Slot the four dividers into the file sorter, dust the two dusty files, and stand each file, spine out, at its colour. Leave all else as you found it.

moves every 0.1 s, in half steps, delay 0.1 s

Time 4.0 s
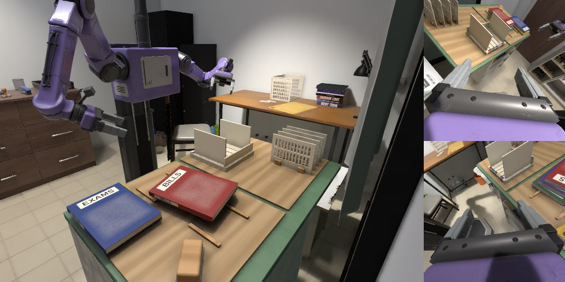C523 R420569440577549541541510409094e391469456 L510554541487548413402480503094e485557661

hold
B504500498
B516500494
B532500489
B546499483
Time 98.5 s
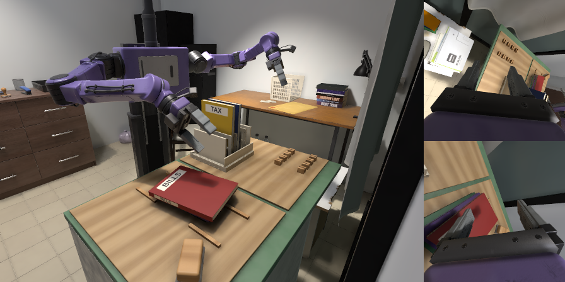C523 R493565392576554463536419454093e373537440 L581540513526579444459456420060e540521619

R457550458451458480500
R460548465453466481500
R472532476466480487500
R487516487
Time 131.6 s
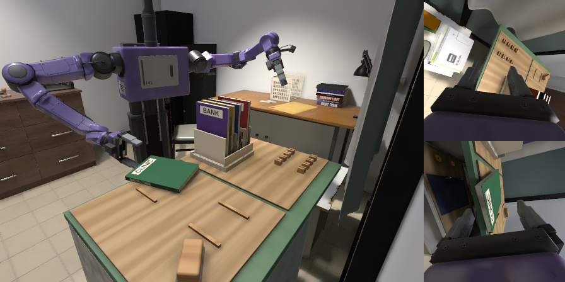C523 R431595436587520456518402491093e320529466 L581540513526579444460456420060e540521619

R506502459
R518502455
R528502465502502501500
R535500477
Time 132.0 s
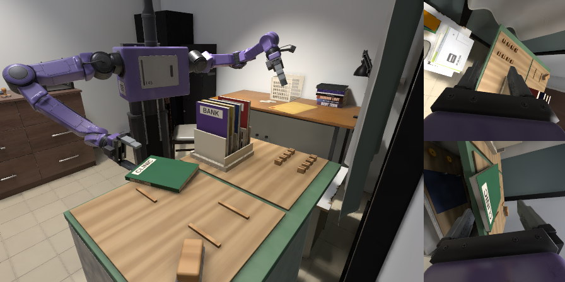C523 R434595429587521455518402490093e321531465 L581540513526579444460456420060e540521619

R535498481
R523500488
R512500496
hold
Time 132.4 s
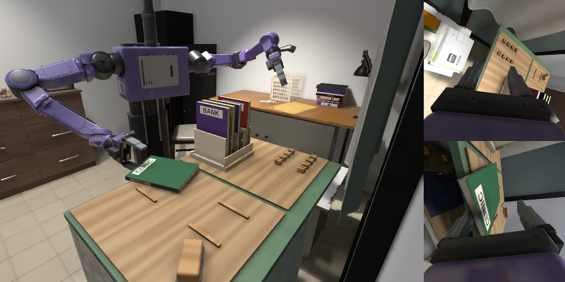C523 R438595427586521454518402490093e323535463 L581540513526579444460456420060e540521619

R500500500500500500460
R500500500500500500460
R500500500500500500460
R500498500500500500460
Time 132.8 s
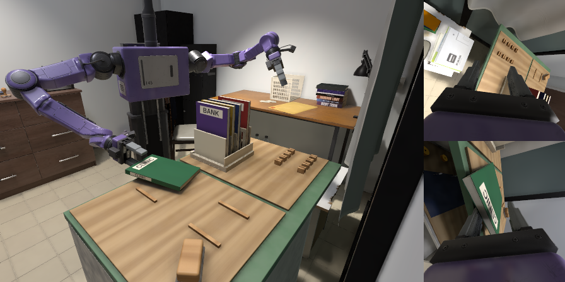C523 R438596427586521454518402490032e323535463 L581540513526579444460456420060e540521619

R500498500500500500460
R500498500498500499482
hold
hold
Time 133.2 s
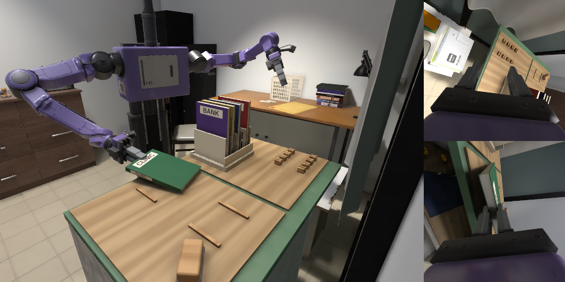C523 R438595427586520454518402491016e323535463 L581540513526579444460456420060e540521619

hold
R500466500
R504430498503502502500
R519396483515510498500
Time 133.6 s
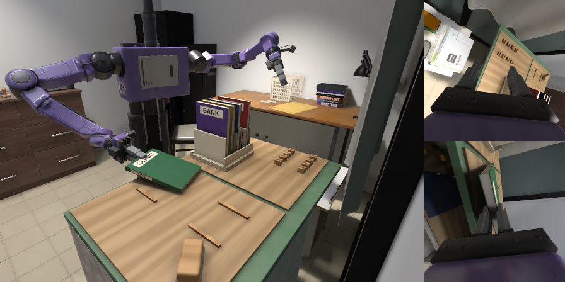C523 R438591426586522454519402489016e322532464 L581540513526579444460456420060e540521619

R541380471528520489500
R557368467540526480500
R560364473547526479500
R556356484553526478500
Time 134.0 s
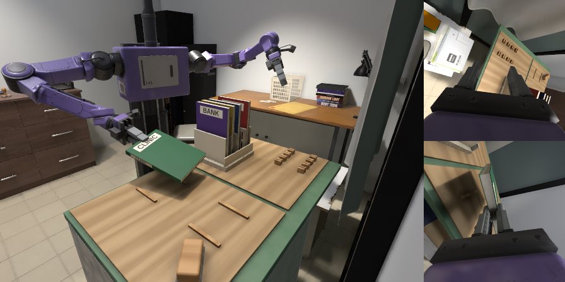C523 R446570421581527448510406467015e323528462 L581540513526579444460456420060e540521619

R548350501556524480500
R539346521559522479500e527496474
R531346542560520482500
R520352561560516485500
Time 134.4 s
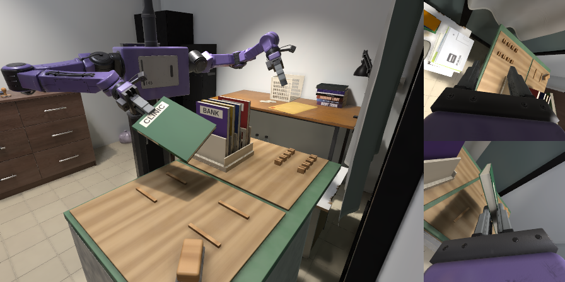C523 R453544423576539448495424436015e328527457 L581540513526579444460456420060e540521619

R513358580561514488500e540468464
R504368598562512493500e547458465 Le501498498
R497380615562510497500e555446463 Le501500498
R494398631561508506500e566446460
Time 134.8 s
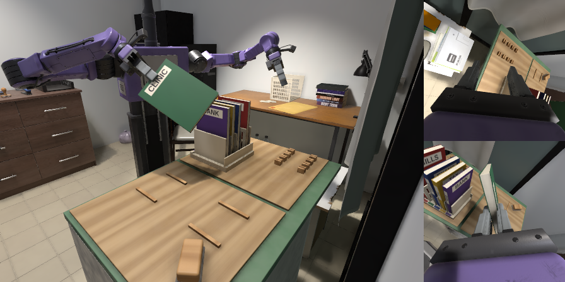C523 R454519442573557462487458410016e336521451 L581540513526579444460456420060e540521619

R493416645560508513500
R497440654558510520500
R500466663556514527500
R510500662553520536500
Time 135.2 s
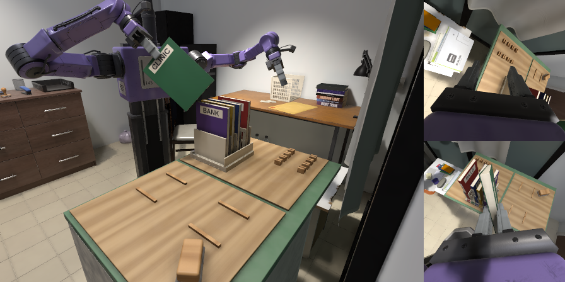C523 R453509469562577482485489402016e353509444 L581540513526579444460456420060e540521619

R523536656548526540500
R539572637541534545500
R552600612533540546500
R561620585525546543500
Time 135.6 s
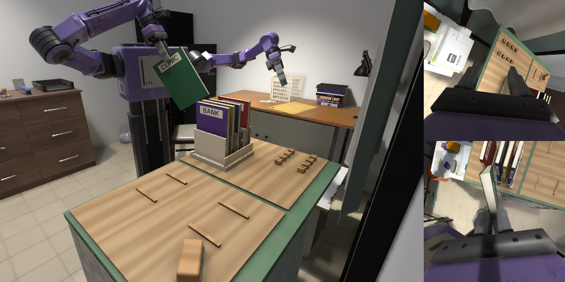C523 R458519491538592492469505405015e380500442 L581540513526579444460456420060e540521619

R569634560520548540500
R570634539513550536500
R567626521509548531500e607548524
R551598507504538521500
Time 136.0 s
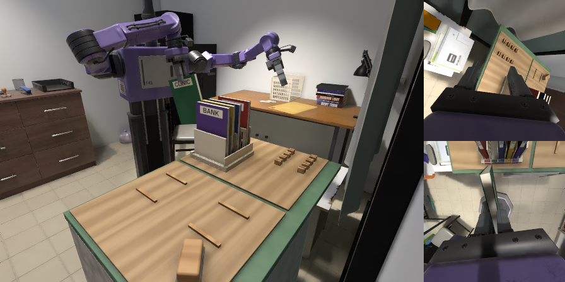C523 R470542499513599494442503418015e402504446 L581540513526579444460456420060e540521619

R530558501
hold
R502504497
hold
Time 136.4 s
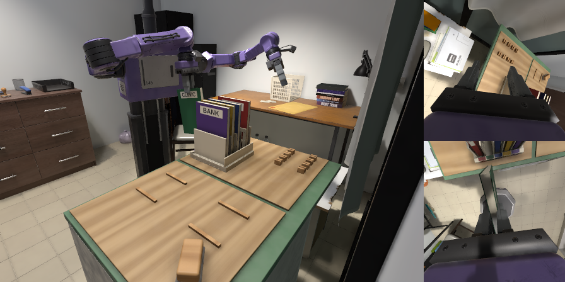C523 R473549500508600494435501424015e407508448 L581540513526579444460456420060e540521619

hold
hold
hold
R500498500
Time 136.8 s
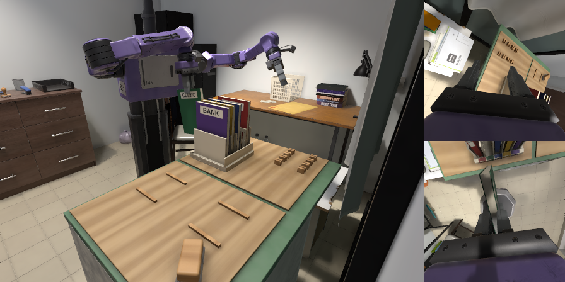C523 R474549499508599494435501424015e407508448 L581540513526579444460456420060e540521619

hold
R502498501
hold
hold
hold
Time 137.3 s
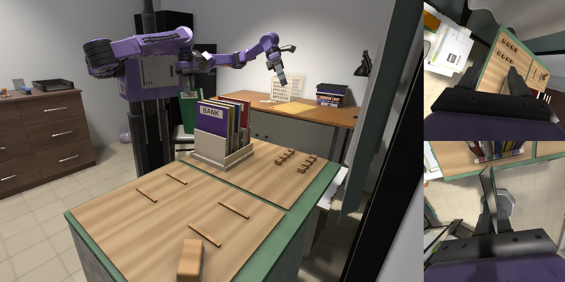C523 R474549500508599494435501424015e408508448 L581540513526579444460456420060e540521619

R516498484500502500500
R536498468
R552498452501502503500
R559498449501500503500
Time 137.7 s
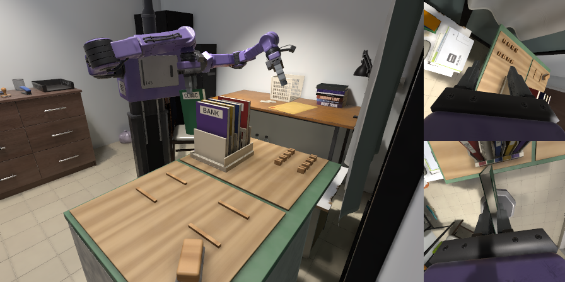C523 R479549495507600494434500425015e409507448 L581540513526579444460456420060e540521619

R564498443502500504500
R569498439504500505500
R574498435507500509500
R578498432508500510500
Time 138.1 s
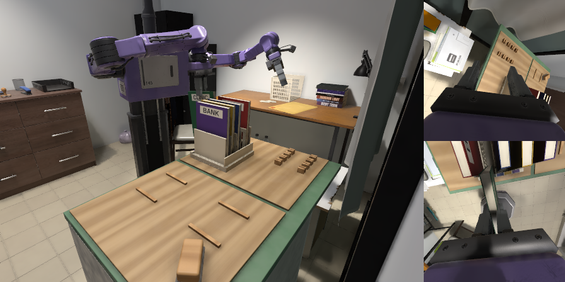C523 R490549485503600497434500425015e413506451 L581540513526579444460456420060e540521619

R580500432508500510500
R580500432508500510500
R580500432508500510500
R578498432508500510500
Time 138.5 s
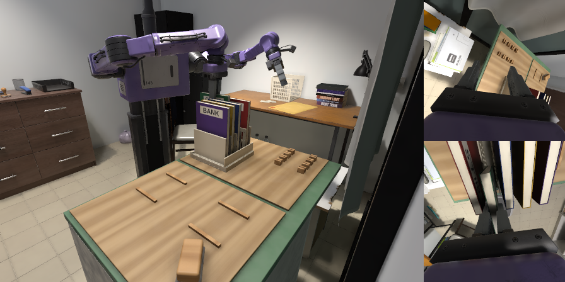C523 R505550473496600503435500424015e424505460 L581540513526579444460456420060e540521619

R564498443
R548498459
R527504479
R510510492
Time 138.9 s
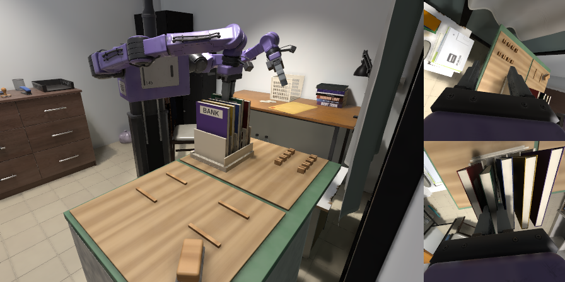C523 R514550465493600506435500424015e435506472 L581540513526579444460456420060e540521619

R500516500
R497518501
hold
hold
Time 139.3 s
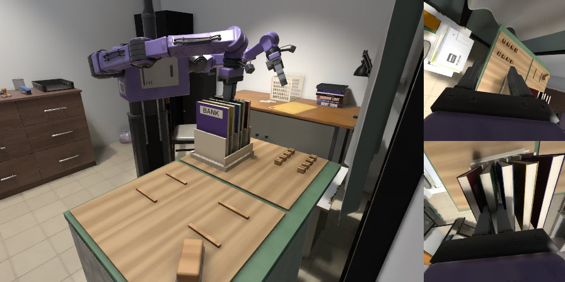C523 R514552464494600506434500425015e435507472 L581540513526579444460456420060e540521619

hold
hold
R499502502
R500494500
R502492497
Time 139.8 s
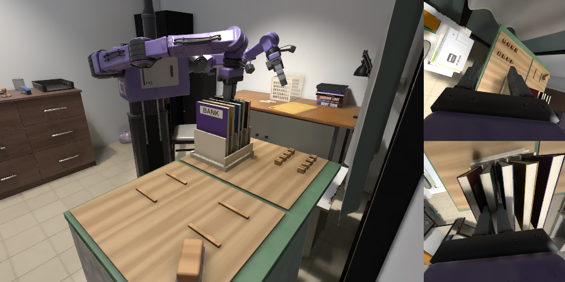C523 R514552464494600505434500425015e435507472 L581540513526579444460456420060e540521619

R507494492
R506502494
R504512498
hold
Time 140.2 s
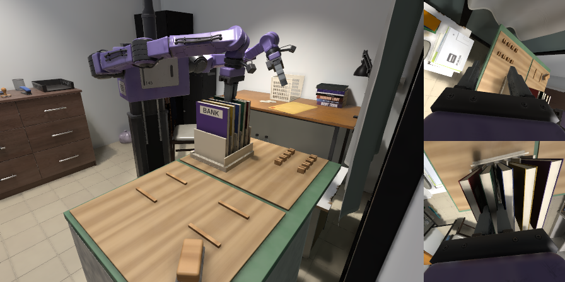C523 R515552463493600505435500424015e437507474 L581540513526579444460456420060e540521619

R497506501
hold
hold
hold
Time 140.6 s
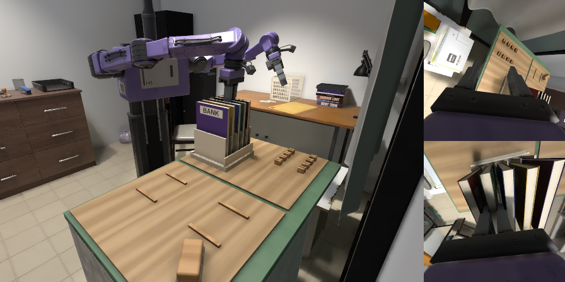C523 R515553464494600505435500424015e436507473 L581540513526579444460456420060e540521619

hold
R500498500500500500500
hold
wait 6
R500500500500500500510
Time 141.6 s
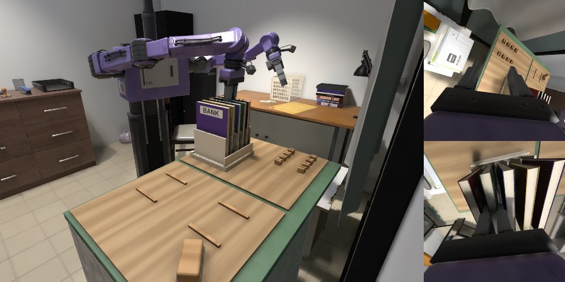C523 R515553463494600505435500424015e436507473 L581540513526579444460456420060e540521619

R500500500500500500507
hold
hold
R498494499
R498468499502500501500
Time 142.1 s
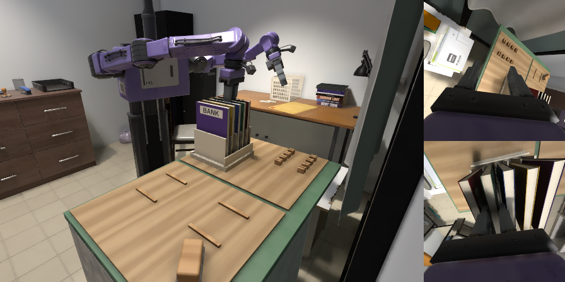C523 R515553463494600505434500424022e436507473 L581540513526579444460456420060e540521619

R501442498
R503436499
R502458501
R500482500
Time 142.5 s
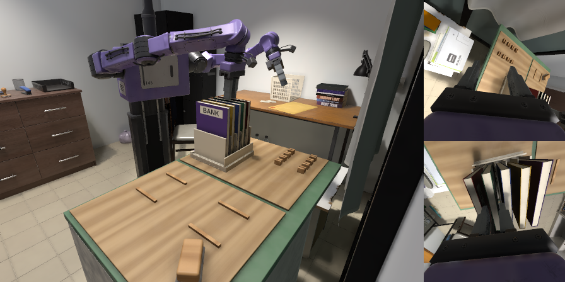C523 R516544463494600506434500424022e439504480 L581540513526579444460456420060e540521619

hold
hold
hold
hold
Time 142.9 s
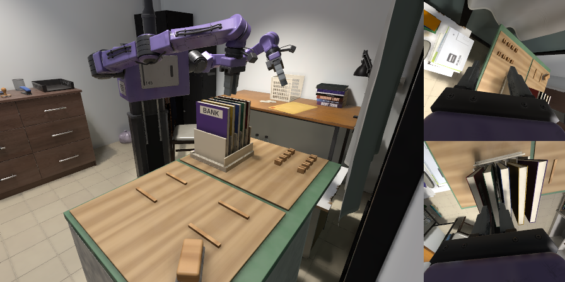C523 R516543463494600506434500424022e439504480 L581540513526579444460456420060e540521619

hold
hold
R497500501
hold
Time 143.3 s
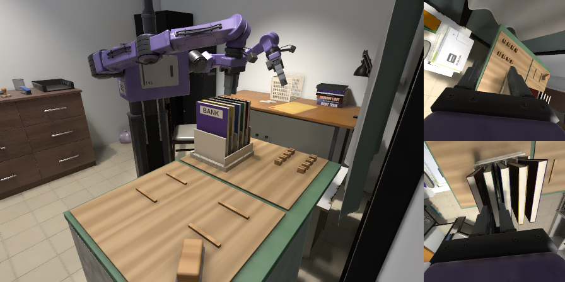C523 R516543463493600506434500424022e439504480 L581540513526579444460456420060e540521619

hold
hold
R497498501500500500506
R480492507
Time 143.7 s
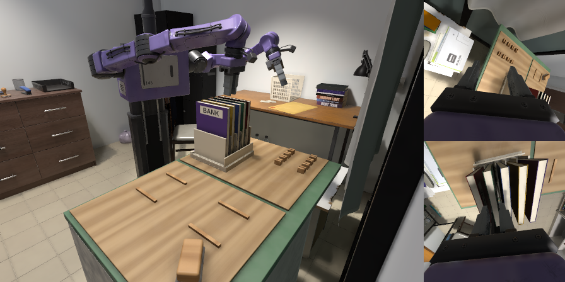C523 R515543463493600506435500424022e438503479 L581540513526579444460456420060e540521619

R460484513
R440476518499500497510
R426476523497500489500
R418478528493500480510
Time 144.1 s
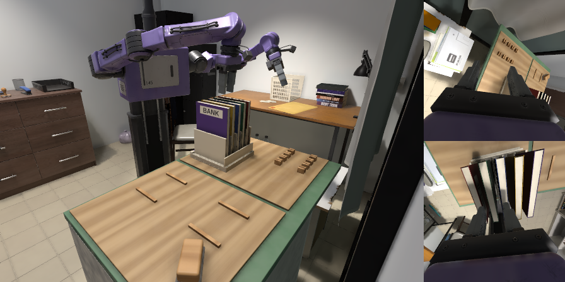C523 R509541466494600505434500424038e427499465 L581540513526579444460456420060e540521619

R414482530491500472500
R417486530488500465510
R418490528489500461500
R421490527487500460511
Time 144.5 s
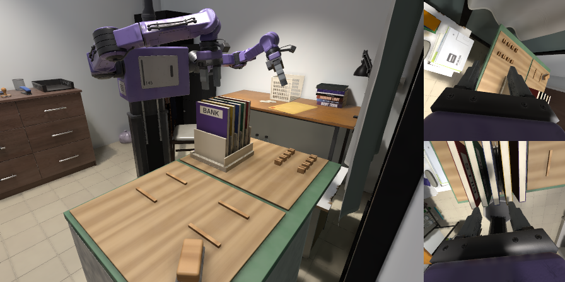C523 R493537471515599497435508424058e406501449 L581540513526579444459456420060e540521619

R421490527489500461500
R423490528488500462510
R423490528489500461500
R424490527488500462500
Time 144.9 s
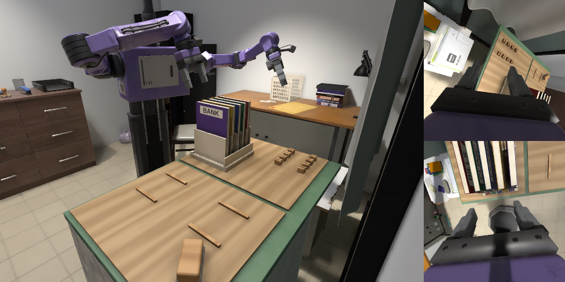C523 R481536475535593491438516423079e388506441 L581540513526579444459456420060e540521619

R444492520490500473500
hold
hold
R502502501500500500500
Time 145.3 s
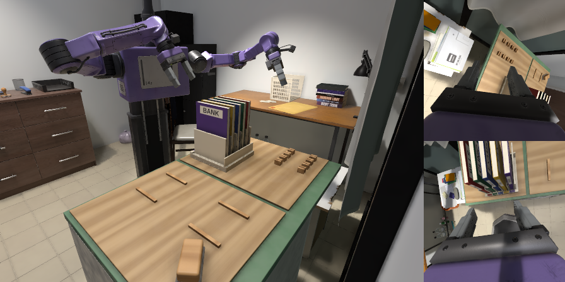C523 R472534478549586486441521422079e378509440 L580539513526579444459456420060e540521619

hold
R498500499
hold
hold
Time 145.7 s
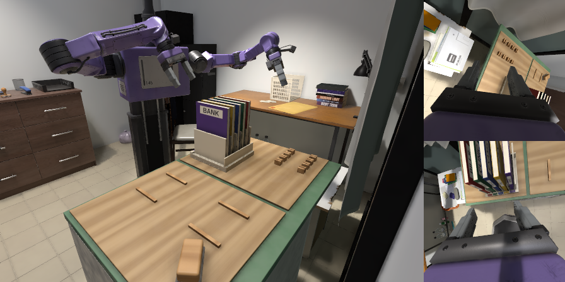C523 R472535478549586486441521422079e378509440 L581540513526579444460456420060e540521619

hold
hold
hold
hold
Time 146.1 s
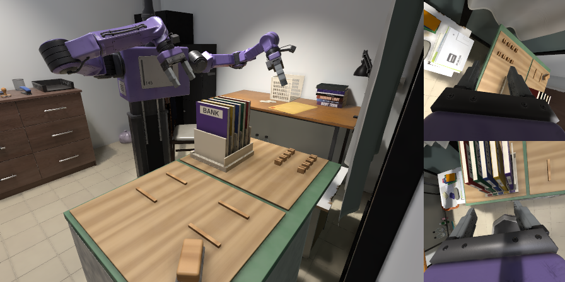C523 R472535478549586486441521422079e378509440 L581540513526579444460456420060e540521619

hold
hold
hold
hold
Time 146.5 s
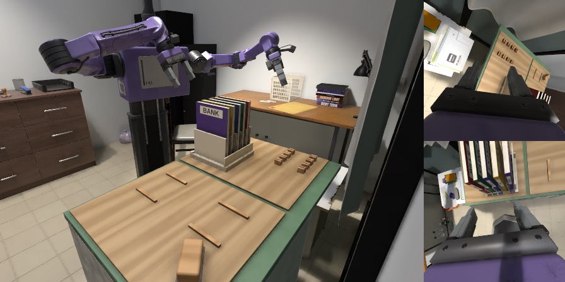C523 R472535478549586486441521422079e378509440 L581540513526579444460456420060e540521619

hold
hold
hold
hold
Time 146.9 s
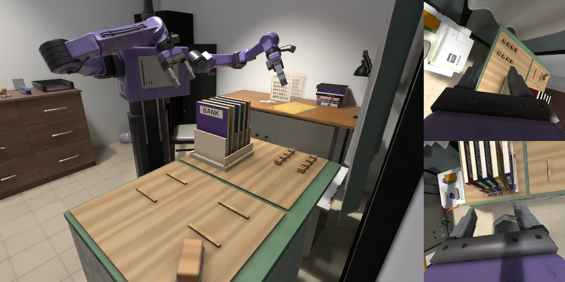C523 R472535478549586486441521422079e378509440 L581540513526579444460456420060e540521619

done
